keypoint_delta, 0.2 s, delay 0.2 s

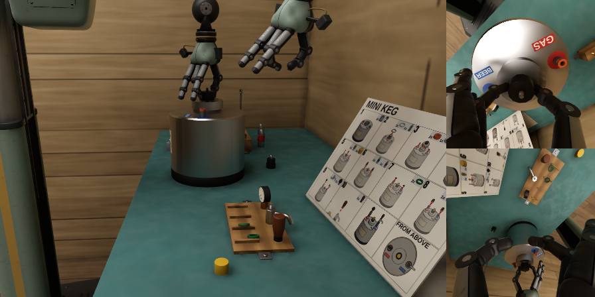R 136 48 807, -13 98 17, -81 -1 -58, 23, tips 0 -21 129, 23 102 129, 0 19 131, -23 103 129. L -48 132 1059, 1 100 1, 61 -1 79, 37, tips 0 29 145, 23 -86 142, 0 -26 146, -23 -85 142. Base. Camera 388, 0 28 96, 100 0 0

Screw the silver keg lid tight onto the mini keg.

R500500500t500500500i500500500m500500500r500499501 L500500501508499457493499541t500484496i500504502m500522493r500501501 B500500500
